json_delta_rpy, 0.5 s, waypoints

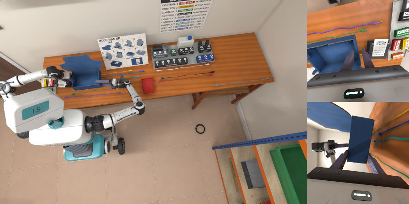R 458 -168 914, 15 99 -1, 0 -1 -100, 73. L 476 52 973, 19 1 -98, 1 100 1, 32. Base. Camera -200 -592 2217, 32 -3 -95, -10 -100 0

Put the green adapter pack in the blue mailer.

{"right": {"position": {"x": 0.0, "y": 0.3, "z": 0.2}, "rotation": {"roll": 0.2, "pitch": -0.1, "yaw": 0.0}, "grip": 0.50}, "left": {"position": {"x": -11.7, "y": 83.2, "z": 17.9}, "rotation": {"roll": 9.6, "pitch": 3.0, "yaw": -46.3}}}
